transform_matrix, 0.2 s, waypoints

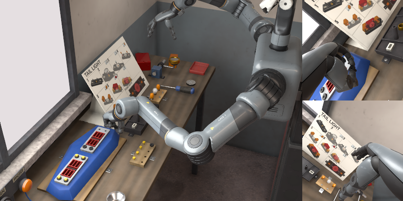R 561 -231 360, 0 0 -100, 100 0 0, 96, tips 17 -13 122, 29 106 123, 6 107 125, -18 107 121. L 655 170 83, 2 -2 -100, -84 55 -3, 4, tips 17 -31 107, 25 -59 109, 6 -44 65, -13 -42 58. Base. Camera 128 1464 1181, 23 -80 -56, -96 -28 1
right matrix: 0.000 1.000 0.000 0.561 1.000 0.000 -0.001 -0.231 -0.001 0.000 -1.000 0.360; gripper: 0.096; thumb: 0.017 -0.013 0.122; index: 0.029 0.106 0.123; middle: 0.006 0.107 0.125; ring: -0.018 0.107 0.121
left matrix: -0.547 -0.837 0.022 0.655 -0.837 0.546 -0.025 0.170 0.009 -0.032 -0.999 0.083; gripper: 0.004; thumb: 0.017 -0.031 0.107; index: 0.025 -0.059 0.109; middle: 0.006 -0.044 0.065; ring: -0.013 -0.042 0.058
base: 0.000 0.000 0.000

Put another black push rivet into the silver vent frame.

right matrix: 0.000 1.000 0.000 0.561 1.000 0.000 0.000 -0.231 0.000 0.000 -1.000 0.360
left matrix: -0.547 -0.837 0.033 0.690 -0.837 0.546 -0.031 0.165 0.008 -0.044 -0.999 0.081; gripper: 0.001; thumb: 0.018 -0.034 0.106; index: 0.025 -0.056 0.107
